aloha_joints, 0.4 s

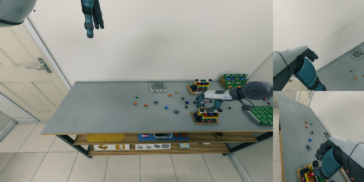R joints 56 90 -52 114 99 -40 -26, 558 -445 129, 0 0 -100, 73 68 0, 33, tips 21 31 153, 34 85 155, 9 84 155. L joints 110 42 -50 113 69 -111 57, 656 159 553, 0 0 -100, -100 0 0, 119, tips 21 14 152, 30 -130 154, 6 -130 154. Torso joints 497. Base. Camera 187 -2 648, 72 -1 -70, -2 -100 0
[1.928, 0.737, -0.875, 1.974, 1.203, -1.941, 0.999, 1.00, 0.021, 0.014, 0.152, 0.030, -0.130, 0.154, 0.006, -0.130, 0.154, 0.980, 1.564, -0.913, 1.995, 1.721, -0.704, -0.458, 0.28, 0.021, 0.031, 0.153, 0.034, 0.085, 0.155, 0.009, 0.084, 0.155, 0.497, 0.000, 0.000, 0.000]

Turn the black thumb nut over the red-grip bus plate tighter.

[1.928, 0.736, -0.875, 1.974, 1.203, -1.941, 0.999, 1.00, 0.021, 0.014, 0.152, 0.030, -0.130, 0.154, 0.006, -0.130, 0.154, 0.966, 1.559, -0.922, 1.987, 1.724, -0.685, -0.473, 0.26, 0.021, 0.032, 0.153, 0.033, 0.084, 0.155, 0.009, 0.083, 0.155, 0.497, 0.000, 0.000, 0.000]
